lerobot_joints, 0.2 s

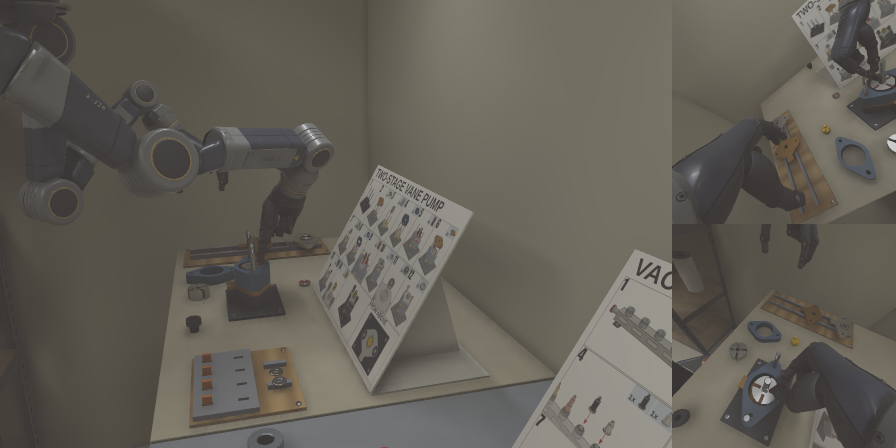R joints -20 55 -20 32 49 -88 -56, 467 98 969, -35 -19 -92, -5 98 -18, 0, tips 16 39 124, 16 54 126, 7 45 63, -10 43 56, -22 41 51. L joints 33 -1 11 125 26 -95 -35, 349 343 1051, 1 0 -100, -100 0 -1, 81, tips 15 1 124, 24 -95 126, 7 -95 126, -10 -40 66, -22 -39 60. Torso joints 752. Base. Camera 383 -959 1308, 21 94 -27, 97 -22 -2
{"right_j1.pos": -20.3, "right_j2.pos": 54.6, "right_j3.pos": -20.4, "right_j4.pos": 31.9, "right_j5.pos": 49.2, "right_j6.pos": -87.7, "right_j7.pos": -55.6, "right_grip.pos": 0, "right_thumb_x.pos": 15.7, "right_thumb_y.pos": 38.9, "right_thumb_z.pos": 124.3, "right_index_x.pos": 16.3, "right_index_y.pos": 53.9, "right_index_z.pos": 125.6, "right_middle_x.pos": 6.7, "right_middle_y.pos": 44.9, "right_middle_z.pos": 63.1, "right_ring_x.pos": -10.1, "right_ring_y.pos": 42.7, "right_ring_z.pos": 56.0, "right_little_x.pos": -21.8, "right_little_y.pos": 41.4, "right_little_z.pos": 51.3, "left_j1.pos": 33.2, "left_j2.pos": -1.0, "left_j3.pos": 11.1, "left_j4.pos": 125.4, "left_j5.pos": 25.5, "left_j6.pos": -94.9, "left_j7.pos": -35.1, "left_grip.pos": 84, "left_thumb_x.pos": 15.0, "left_thumb_y.pos": 1.0, "left_thumb_z.pos": 124.1, "left_index_x.pos": 23.6, "left_index_y.pos": -94.6, "left_index_z.pos": 125.6, "left_middle_x.pos": 6.5, "left_middle_y.pos": -94.9, "left_middle_z.pos": 125.7, "left_ring_x.pos": -10.2, "left_ring_y.pos": -40.1, "left_ring_z.pos": 66.0, "left_little_x.pos": -21.6, "left_little_y.pos": -38.8, "left_little_z.pos": 59.6, "t1.pos": 751.6, "forward.pos": 0.0, "left.pos": 0.0, "turn_left.pos": 0.0}

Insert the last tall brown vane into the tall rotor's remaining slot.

{"right_j1.pos": -19.1, "right_j2.pos": 52.9, "right_j3.pos": -19.0, "right_j4.pos": 33.5, "right_j5.pos": 50.5, "right_j6.pos": -86.9, "right_j7.pos": -56.9, "right_grip.pos": 0, "right_thumb_x.pos": 17.8, "right_thumb_y.pos": 49.3, "right_thumb_z.pos": 120.8, "right_index_x.pos": 18.2, "right_index_y.pos": 42.6, "right_index_z.pos": 121.4, "right_middle_x.pos": 6.7, "right_middle_y.pos": 45.0, "right_middle_z.pos": 63.1, "right_ring_x.pos": -10.5, "right_ring_y.pos": 42.2, "right_ring_z.pos": 56.5, "right_little_x.pos": -21.4, "right_little_y.pos": 41.4, "right_little_z.pos": 51.3, "left_j1.pos": 33.2, "left_j2.pos": -1.1, "left_j3.pos": 11.0, "left_j4.pos": 125.4, "left_j5.pos": 25.5, "left_j6.pos": -94.8, "left_j7.pos": -35.0, "left_grip.pos": 84, "left_thumb_x.pos": 14.7, "left_thumb_y.pos": 1.7, "left_thumb_z.pos": 124.3, "left_index_x.pos": 23.6, "left_index_y.pos": -94.6, "left_index_z.pos": 125.6, "left_middle_x.pos": 6.6, "left_middle_y.pos": -95.0, "left_middle_z.pos": 125.7, "left_ring_x.pos": -10.3, "left_ring_y.pos": -40.0, "left_ring_z.pos": 65.9, "left_little_x.pos": -21.0, "left_little_y.pos": -39.0, "left_little_z.pos": 59.1, "t1.pos": 751.6, "forward.pos": 0.0, "left.pos": 0.0, "turn_left.pos": 0.0}
